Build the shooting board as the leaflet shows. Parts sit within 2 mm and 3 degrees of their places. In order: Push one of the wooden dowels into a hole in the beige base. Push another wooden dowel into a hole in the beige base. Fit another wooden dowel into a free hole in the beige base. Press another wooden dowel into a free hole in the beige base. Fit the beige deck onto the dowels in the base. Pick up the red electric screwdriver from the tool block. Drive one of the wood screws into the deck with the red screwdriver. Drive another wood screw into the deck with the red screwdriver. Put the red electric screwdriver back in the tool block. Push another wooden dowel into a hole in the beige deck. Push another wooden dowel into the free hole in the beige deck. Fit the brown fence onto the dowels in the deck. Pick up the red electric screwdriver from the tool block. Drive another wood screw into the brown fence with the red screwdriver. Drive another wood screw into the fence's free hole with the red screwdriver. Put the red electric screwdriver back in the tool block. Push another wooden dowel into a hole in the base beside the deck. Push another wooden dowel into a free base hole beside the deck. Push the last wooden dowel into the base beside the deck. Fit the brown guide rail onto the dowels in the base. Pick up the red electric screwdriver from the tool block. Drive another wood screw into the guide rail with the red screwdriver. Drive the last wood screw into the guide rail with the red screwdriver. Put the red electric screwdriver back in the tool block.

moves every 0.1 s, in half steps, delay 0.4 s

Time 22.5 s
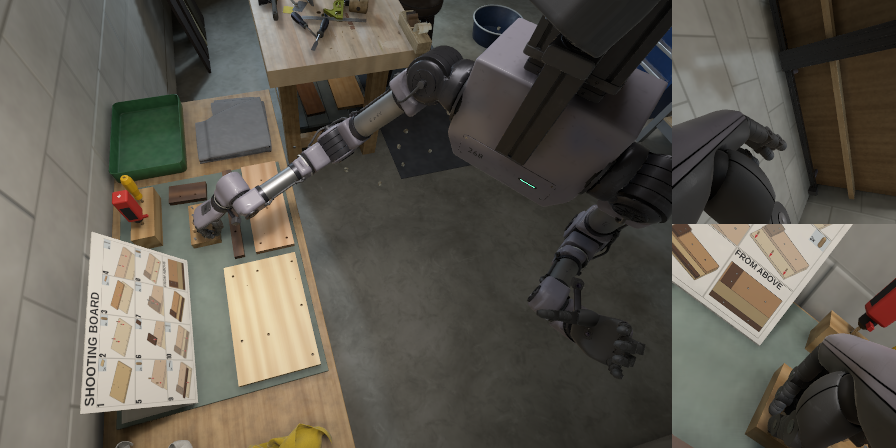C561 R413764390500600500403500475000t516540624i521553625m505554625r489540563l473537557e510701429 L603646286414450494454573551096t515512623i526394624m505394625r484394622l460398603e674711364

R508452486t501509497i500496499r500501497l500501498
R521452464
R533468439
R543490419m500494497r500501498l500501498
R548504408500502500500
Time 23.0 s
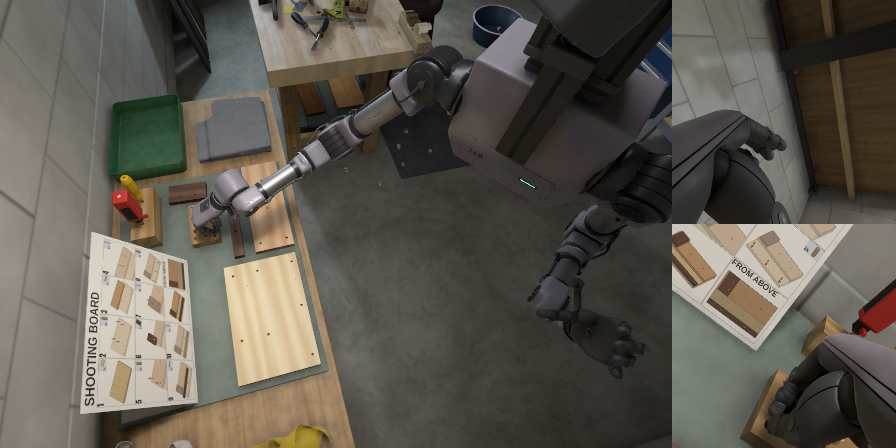C561 R413759389500600500403500475000t515540624i521552625m505554626r489541559l473538554e509700431 L603646286414450494454573551096t515512623i526394624m505394625r484394622l460398603e674711364

R548510408
R540508420
R536506433
R526504453
R518504466
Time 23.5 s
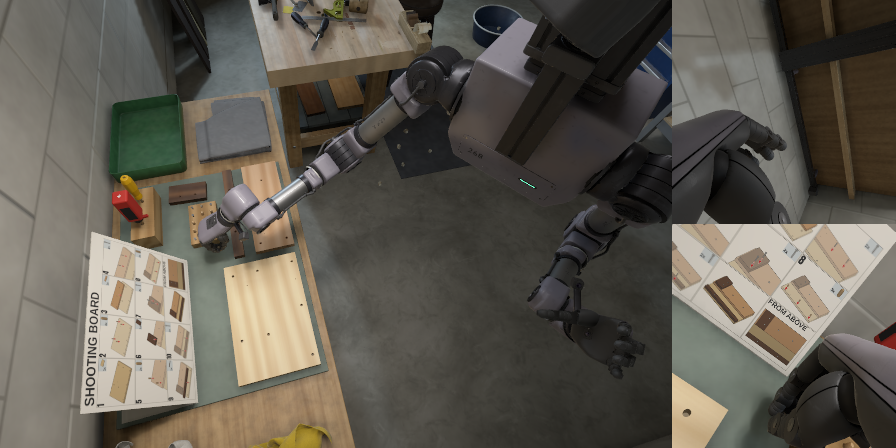C561 R423754370500600500403500476000t515540624i521553626m505554626r488542556l472539551e515705423 L603646286414450494454573551096t515512623i526394624m505394625r484394622l460398603e674711364

R509502482
hold
R500500500
hold
hold
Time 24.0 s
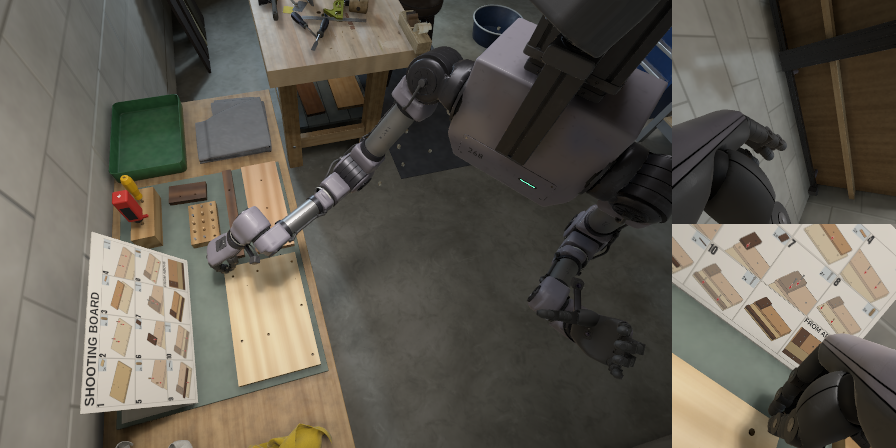C561 R430755356500600500403500476000t515540624i521553626m505554626r488542556l472539551e521709410 L603646286414450494454573551096t515512623i526394624m505394625r484394622l460398603e674711364

R500502500
R500514500
R500528500
R502536501
R502534501
R502524501
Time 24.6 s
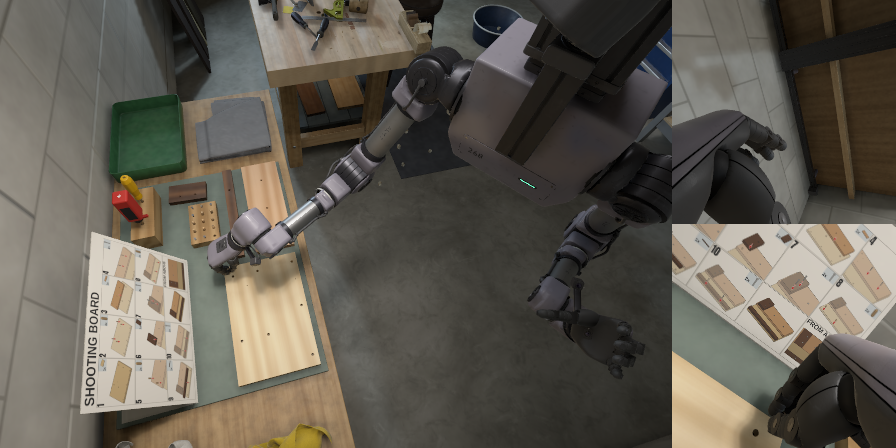C561 R431756355500600500403500476000t515540624i521553626m505554626r488542556l472539551e521709409 L603646286414450494454573551096t515512623i526394624m505394625r484394622l460398603e674711364

R500514500
R500508500
R500508500
R500508500
R500508500
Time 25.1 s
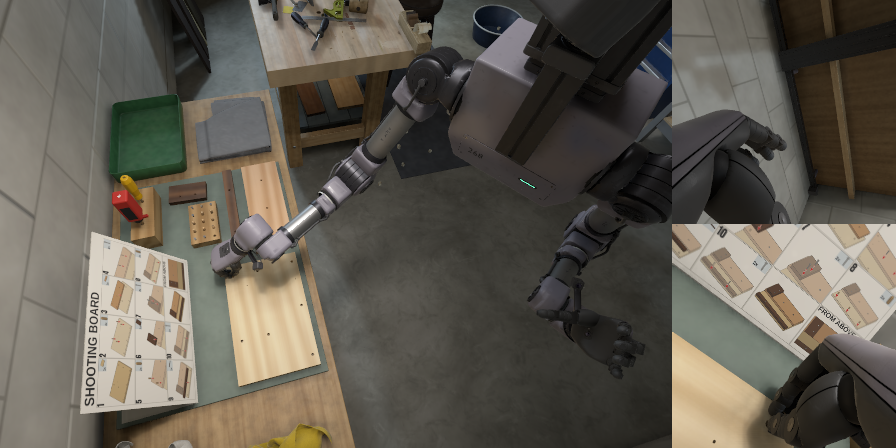C561 R431763356500600500403500476000t515540624i521553626m505554626r488542556l472539551e522709408 L603646286414450494454573551096t515512623i526394624m505394625r484394622l460398603e674711364

R499506502
R501506502
hold
hold
hold
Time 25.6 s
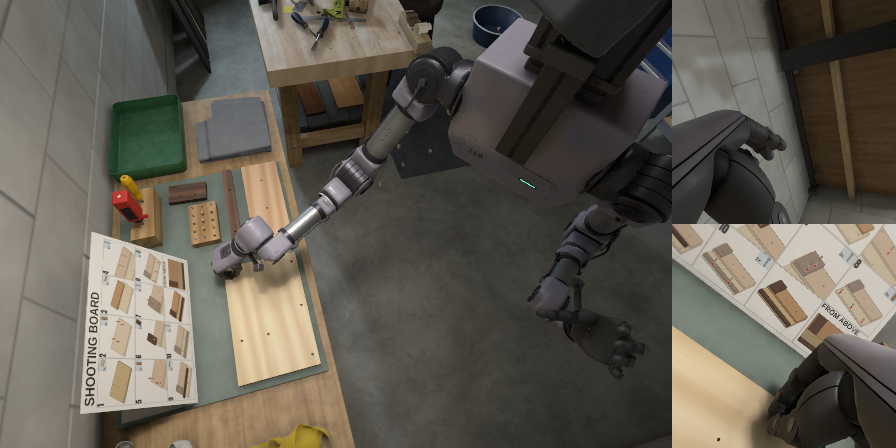C561 R431765355500600500403500476000t516539624i521552625m505553625r488542556l472539551e522709407 L603646286414450494454573551096t515512623i526394624m505394625r484394622l460398603e674711364

Rt500509497i500496498m500496498r500501500l500501500
R499500502t500506498i500498499m500498499r500500501l500501501
Rt500500499i500503500m500503500r500499505l500499504
R499496502t499494500i501510501m500507500r500496507l501498507
R499490502t499493500i501510501m500508500r500498507l500499505
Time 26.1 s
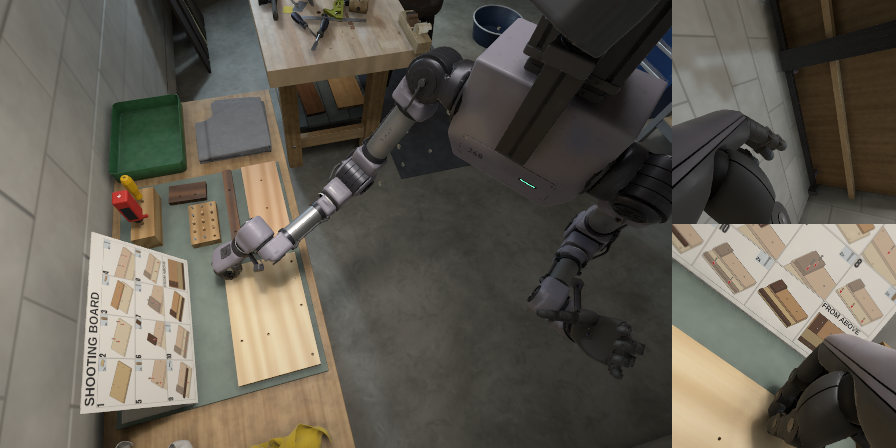C561 R431765355500600500403500476000t516540624i521552625m505553625r488542556l472539551e523710407 L603646286414450494454573551096t515512623i526394624m505394625r484394622l460398603e674711364

R498484499t499493500i501508499m500507500r500499506l500499504
R496482499t500497500i500502499m500503500
R490480499l500499502
R480488498
R473498498
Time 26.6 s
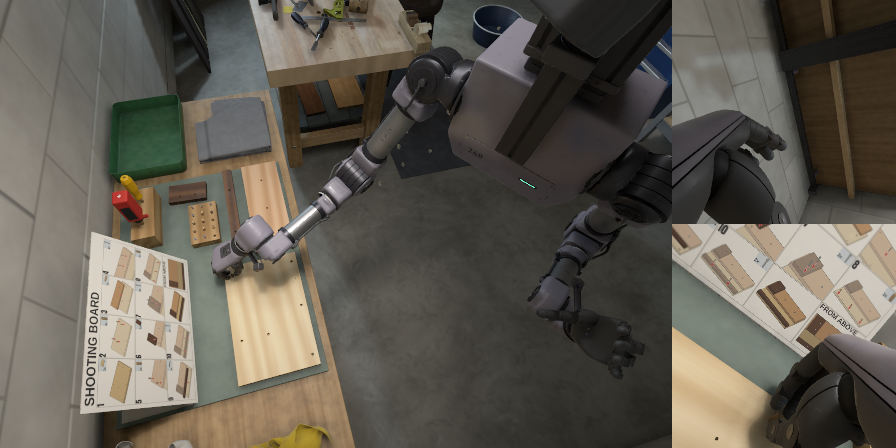C561 R431764356500600500403500476012t515534624i522561626m505560625r489540563l473538557e522710407 L603646286414450494454573551096t515512623i526394624m505394625r484394622l460398603e674711364

R480504498
R492508500
R500512500
R504516501
R507522504
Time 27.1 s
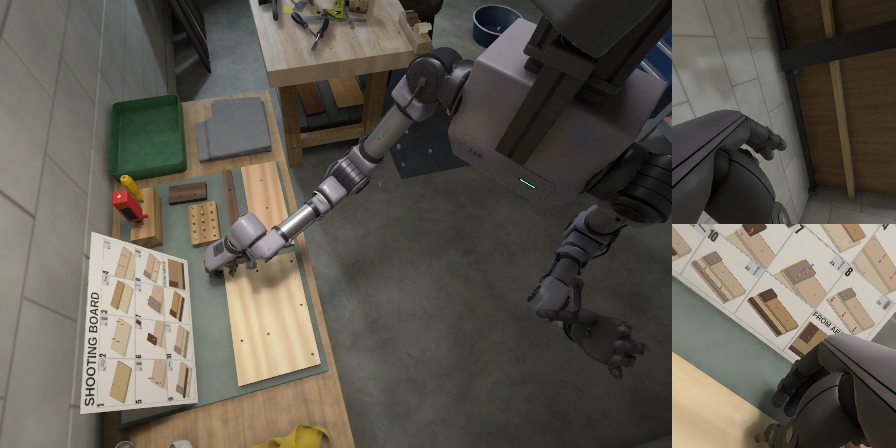C561 R427761355500600500403500476015t515532624i522562625m505562625r489540566l473537560e519708406 L603646286414450494454573551096t515512623i526394624m505394625r484394622l460398603e674711364

R511526505
R511528505
R513530506t500499501
Rt500498501
hold
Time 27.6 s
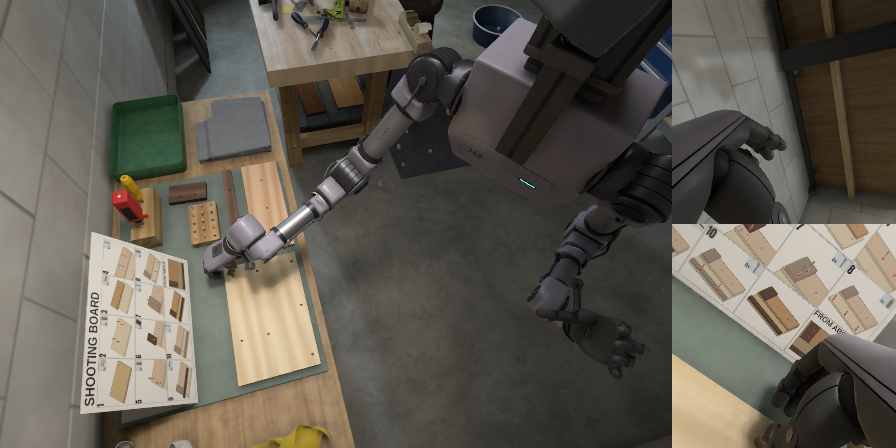C561 R426763355500600499403499476015t515533624i522562625m505562625r489540566l473537560e519707405 L603646286414450494454573551096t515512623i526394624m505394625r484394622l460398603e674711364

hold
Rt500496501
Rt500495502
hold
R510522503t500494502
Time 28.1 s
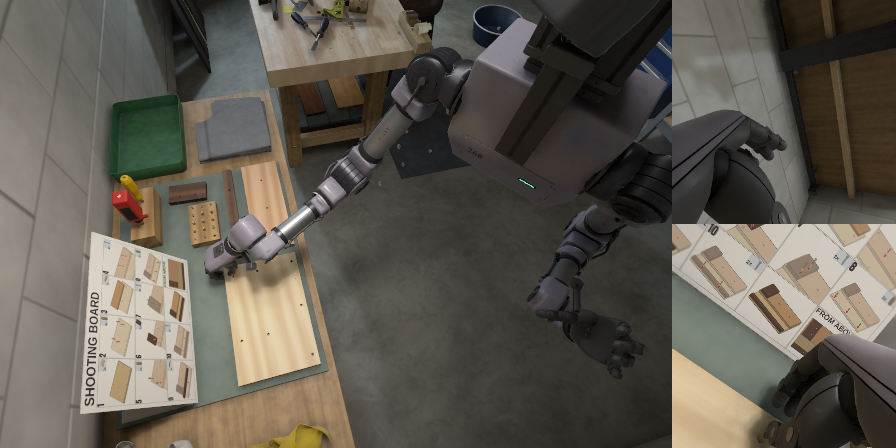C561 R426764355500600499403499476013t515534623i522562625m505562625r489540566l473537560e519708406 L603646286414450494454573551096t515512623i526394624m505394625r484394622l460398603e674711364

R506510502
R502492501
R498474499t500494502
R495456503t500499500
R490450520t500503499
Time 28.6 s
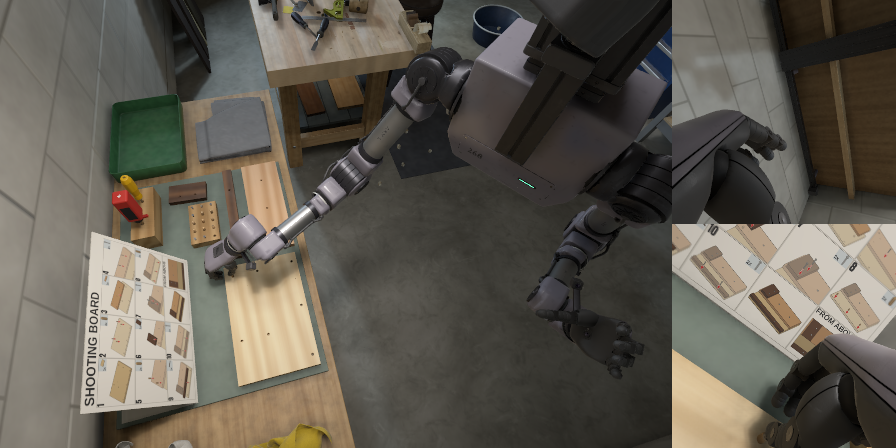C561 R426764355500600499403500476013t515534624i522562625m505562625r489540566l473537560e519708406 L603646286414450494454573551096t515512623i526394624m505394625r484394622l460398603e674711364

R485454544
R476472566
R471488579
R468496587
R466496588
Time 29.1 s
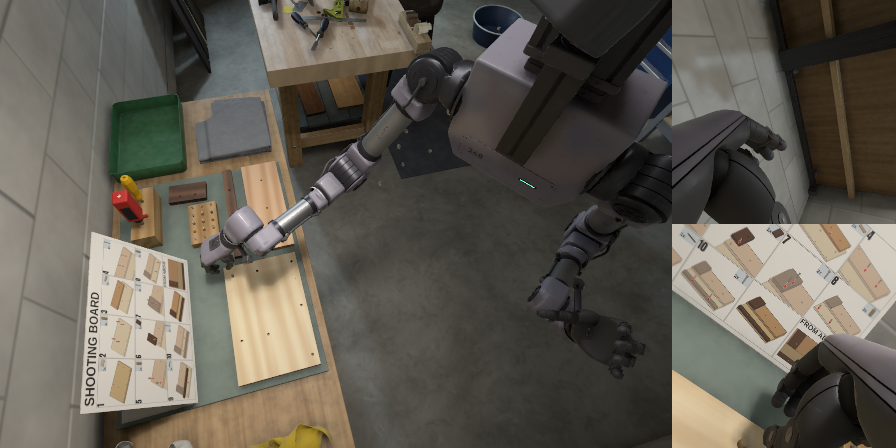C561 R425755358500600500403500476017t515531625i522562625m505562625r489540566l473537560e518707408 L603645286414450494455573551096t515512623i526394624m505394625r484394622l460398603e674711364

R467498584
R470498583
R475498572500498500500
R479496556
R484498539
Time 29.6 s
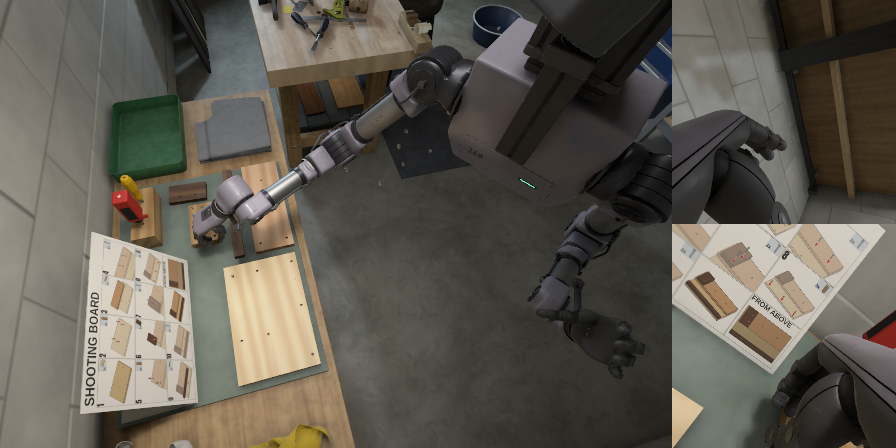C561 R417752380500600500403500476015t515532624i522562625m505562625r489540566l473537560e512703427 L603645286414450494455573551096t515512623i526394624m505394625r484394622l460398603e674711364

R491500524
R496500513
hold
hold
hold
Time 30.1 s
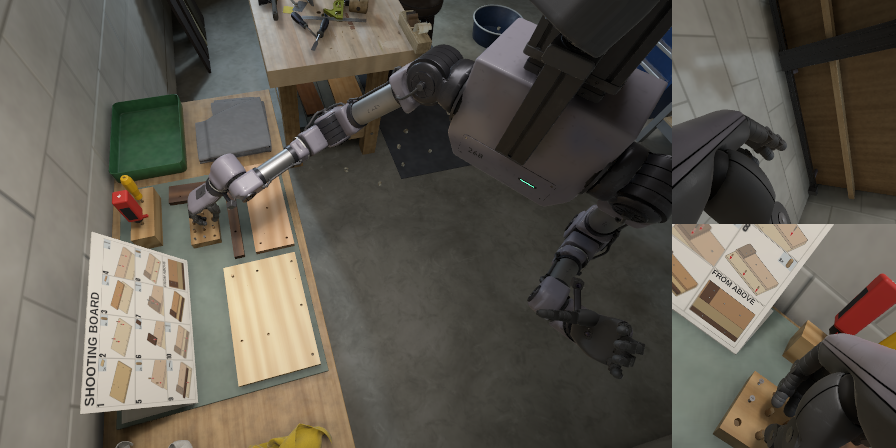C561 R411751396500600500403500475015t515532624i522562625m505562625r489540566l473537560e507696440 L603646286414450494455573551096t515512623i526394624m505394625r484394622l460398603e674711364

R499514498
R499530498
R501542498
R502544501
R502540501
R500532500
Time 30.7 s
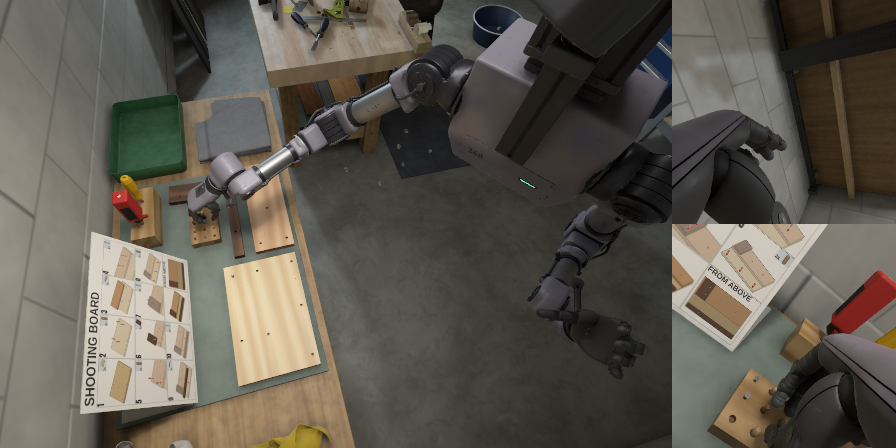C561 R411752397500600500403500475015t515532624i522562625m505562625r489540566l473537560e507696440 L603646287414450494454573552096t515512623i526394624m505394625r484394622l460398603e674711364

R500520500
R500510500
hold
hold
hold
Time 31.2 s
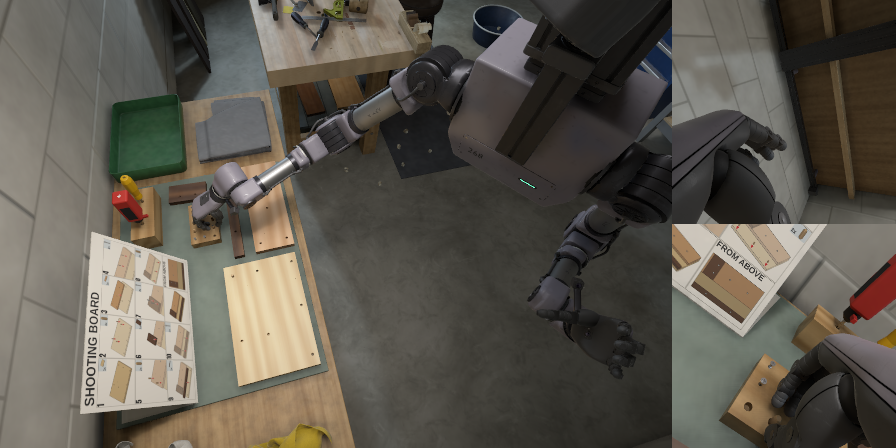C561 R411762397500600500403500475015t515532624i522562625m505562625r489540566l473537560e508699434 L603646286414450494454573551096t515512623i526394624m505394625r484394622l460398603e674711364

hold
hold
Rt500504500i500497500m500496500
Rt500505500i500496500
Rt500505500i500496500m500496500
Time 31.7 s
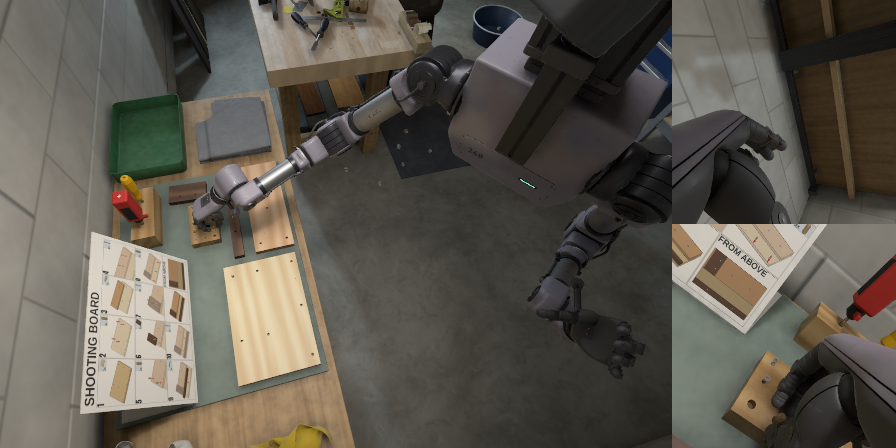C561 R411764397500600500403500475015t515532624i522562625m505562625r489540566l473537560e509699434 L603646286414450494454573551096t515512623i526394624m505394625r484394622l460398603e674711364

Rt500505500i500496500m500495500
Rt500505500i500496500
Rt500505500i500496500m500495500
Rt500501499i500495500m500495500
Ri500495500m500500499
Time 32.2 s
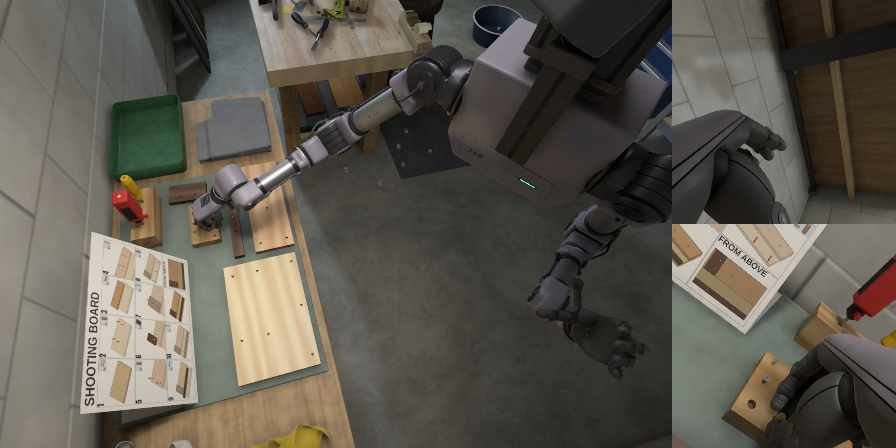C561 R411764397500600500403500475008t515536624i521559625m505558625r489540566l473537560e509699434 L603646286414450494454573551096t515512623i526394624m505394625r484394622l460398603e674711364

Rt500508498i500499499m500499499l500500499
Rt501513497i500499499m500497498r500500497l500500498
Rt501511498i500500499m500497499l500500497
Rt501507498i500498499m500496498r500500497
Ri500497499r500500497l500500497
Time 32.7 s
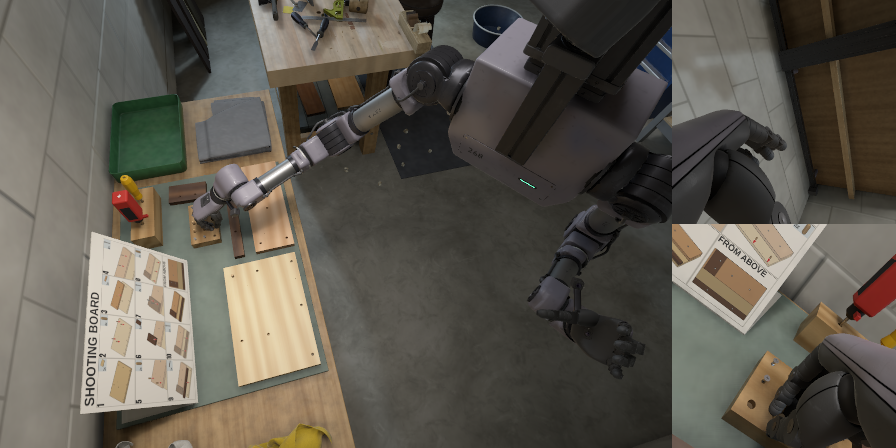C561 R411764397500600500403500475001t515537625i521553626m505553626r489540566l473537560e509699434 L603646286414450494454573551096t515512623i526394624m505394625r484394622l460398603e674711364

Rr500500497
Rt500506498
Rr500501498l500501499
R498498499
R500480500
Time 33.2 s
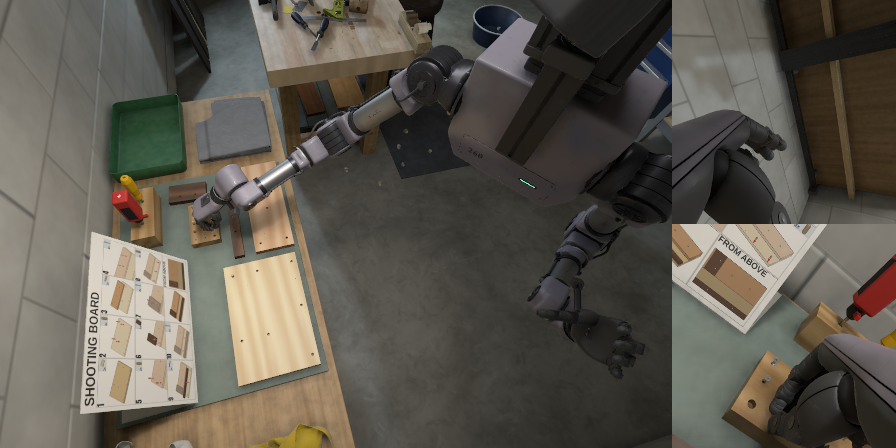C561 R411764397500600500403500475000t515540625i521555625m505554625r489540562l473537556e509699434 L603646286414450494454573551096t515512623i526394624m505394625r484394622l460398603e674711364

R503458497r500501499l500501499
R518448482
R540456462
R561476443t500508498
R572496432501502498500t501509497r500501499l500501499
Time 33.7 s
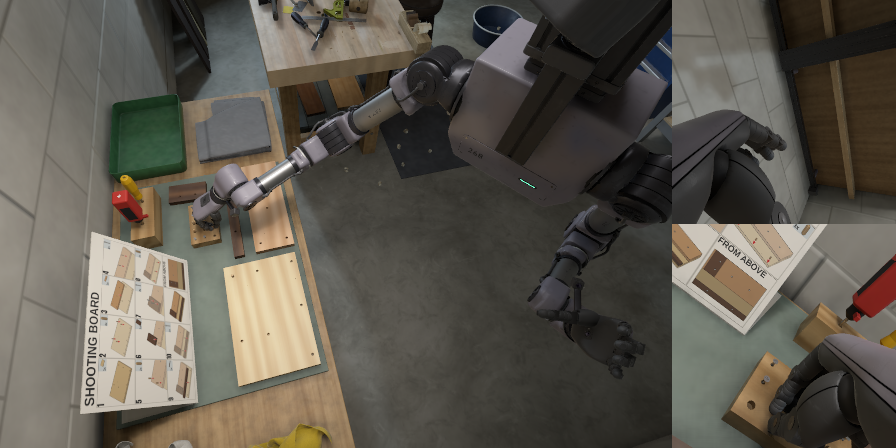C561 R411762396500600500403500475000t515540625i521554625m505554625r488541559l473538554e508699435 L603646286414450494454573551096t515512623i526394624m505394625r484394622l460398603e674711364

R580506426t501510497l500501498
R581508422r500501498
R578508427i500496498
R576506426
R566506438
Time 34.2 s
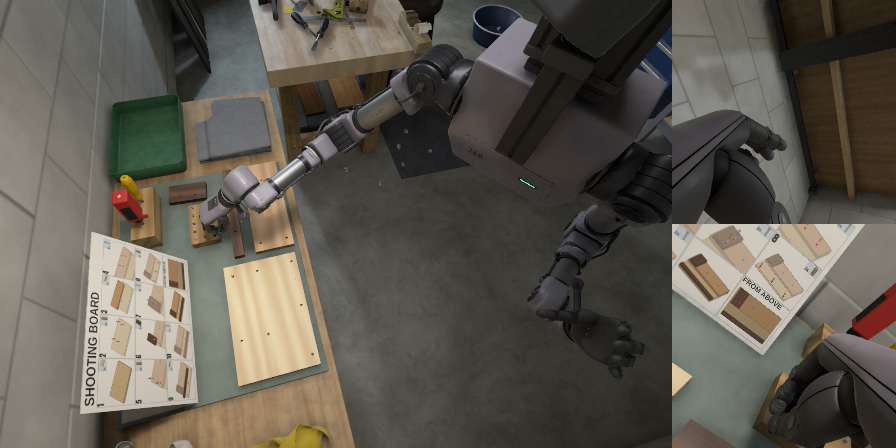C561 R422753385500600500403500475000t515541625i521555625m505554625r488542558l473539553e515702437 L603646286414450494454573551096t515512623i526394624m505394625r484394622l460398603e674711364

R553504449500500500500t500507497i500497499
R535504465m500496498
R524502476t500506498r500500501
R512500489r500499501l500500501
hold
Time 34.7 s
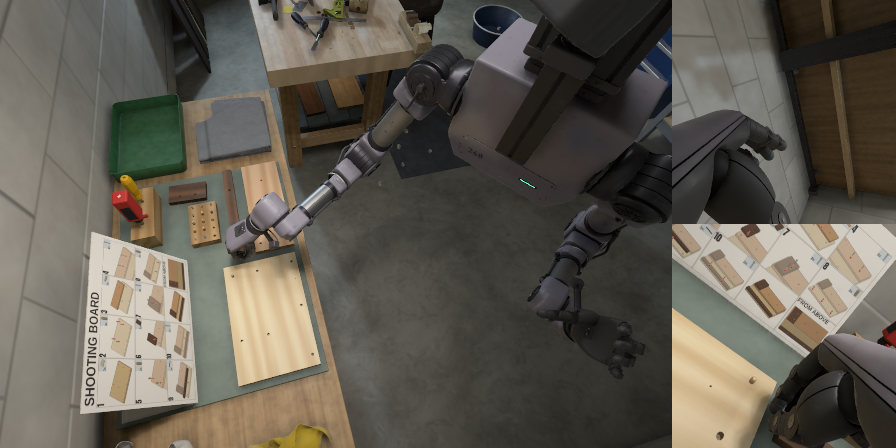C561 R443755366500600500403500476000t515542624i521555625m505555625r488543556l472540552e530713424 L603645286414450494454573551096t515512623i526394624m505394625r484394622l460398603e674711364

hold
hold
R500516500
R500532500
R500536500
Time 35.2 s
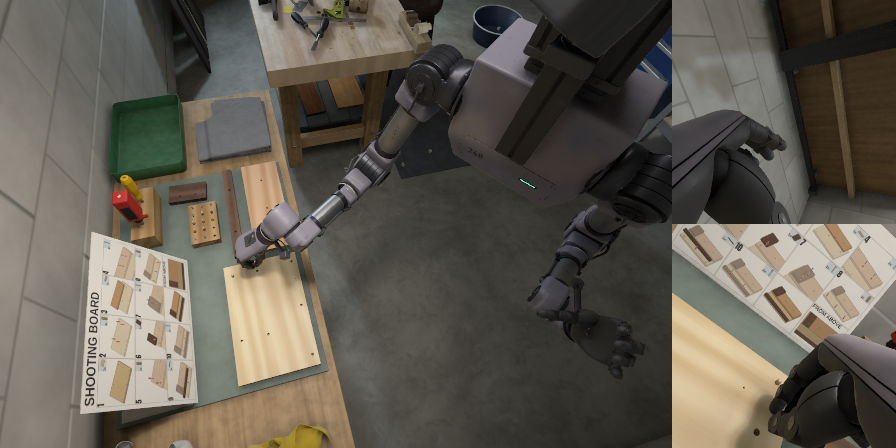C561 R449755360500600500403500476000t515541624i521555625m505555625r488542557l472540552e535715418 L603646286414450494454573551096t515512623i526394624m505394625r484394622l460398603e674711364

R499532502
R499524502
R500514500
R500508500
R500506500
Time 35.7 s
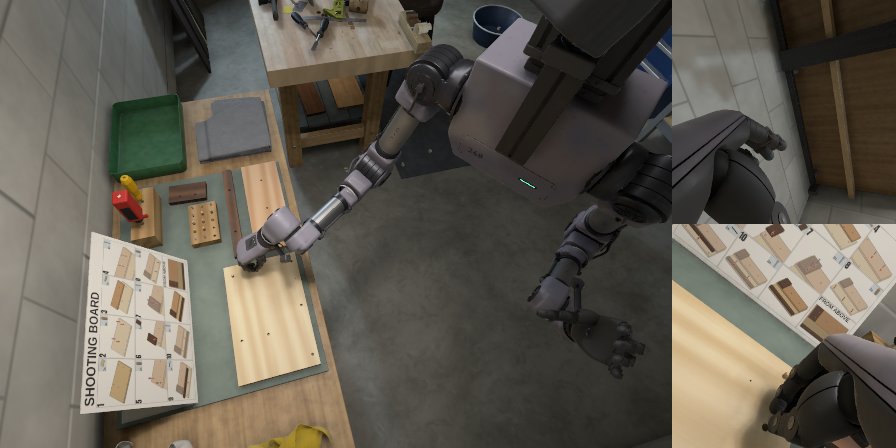C561 R449761360500600500403500476000t515541624i521555625m505555625r488542557l472540552e536715418 L603646286414450494454573551096t515512623i526394624m505394625r484394622l460398603e674711364

R500508500
R502510501
R504510501
R504510501t501508497
R504510501t501509497i500497499m500496499l500500499
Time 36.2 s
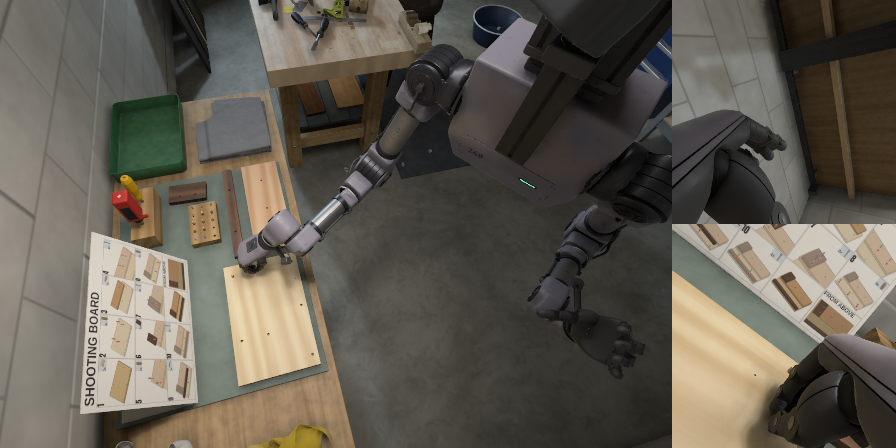C561 R449764360500600500403500476000t515541624i521555625m505555625r488542557l472540552e536715417 L603646286414450494454573551096t515512623i526394624m505394625r484394622l460398603e674711364

Rr500501499
hold
hold
hold
hold
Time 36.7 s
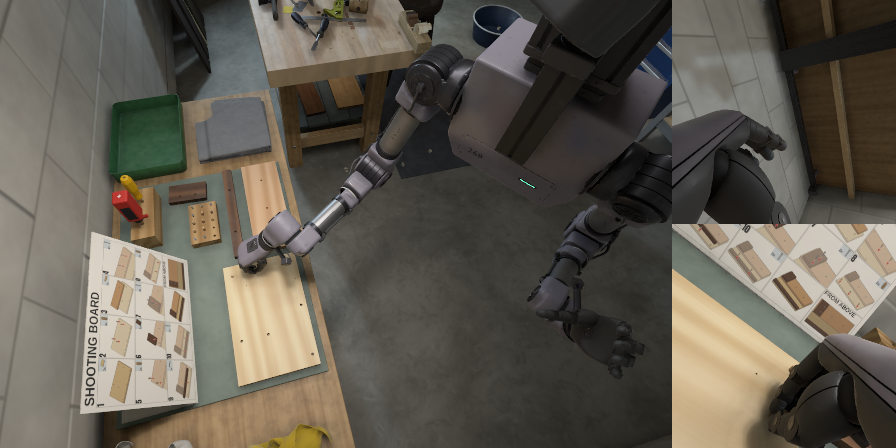C561 R449765360499600500403499476000t516541624i521554625m505554625r488542557l472540552e537715417 L603646286414450494454573551096t515512623i526394624m505394625r484394622l460398603e674711364

Rr500500499l500500499
R503506503t500506497i500498499m500497498r500499500l500500501
R503504503t500500499i500502500m500502499r500498504l500499503
Rt499493500i501506500m500506500r500500507l501498506
R502500501t499491501i501507501m500507501r500498508l500499505
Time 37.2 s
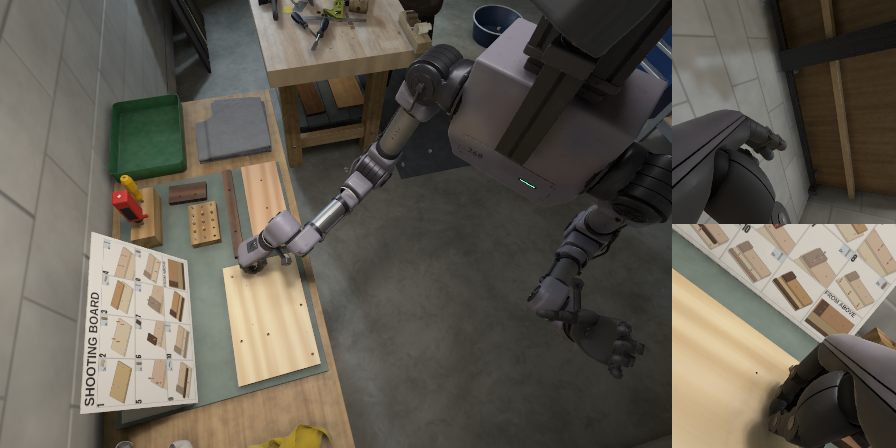C561 R449765360499600500403499476000t516541624i521554625m505554625r488543556l472540551e537715417 L603646286414450494454573551096t515512623i526394624m505394625r484394622l460398603e674711364

R500492500t499491501i501506501m500507501r500499506l500499505
R498484499t500495500i500503500m500503500
R496480501t500499500
R490480499
R478488498
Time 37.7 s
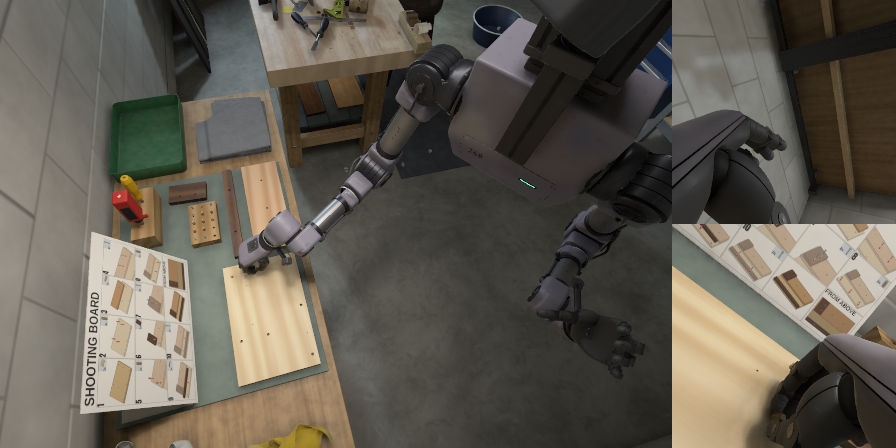C561 R449765360500600500403500476011t515535624i522560625m505560625r489541564l473538557e537715417 L603646286414450494454573551096t515512623i526394624m505394625r484394622l460398603e674711364

R471498498
R479504500
R494510500
R500514500i500499500
R502514501
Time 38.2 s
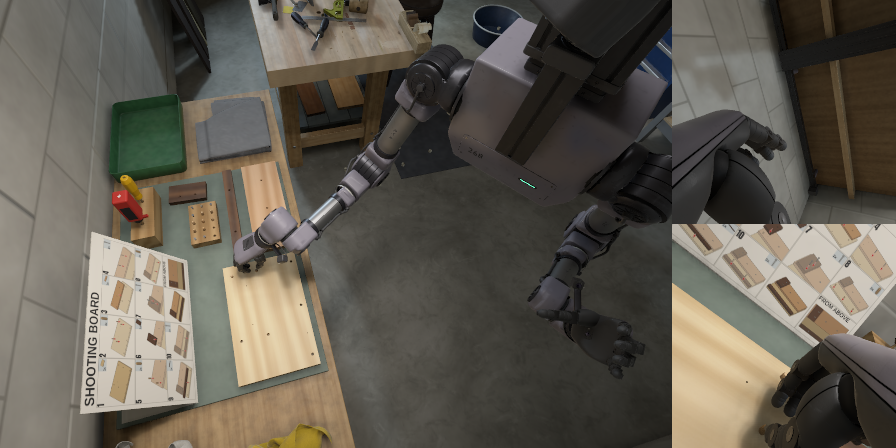C561 R446761360500600500403500476015t515532624i522562625m505562625r489540566l473538559e534715417 L603646286414450494454573551096t515512623i526394624m505394625r484394622l460398603e674711364

R504516501
R506516502
R508516502
R509520505t501500500
hold
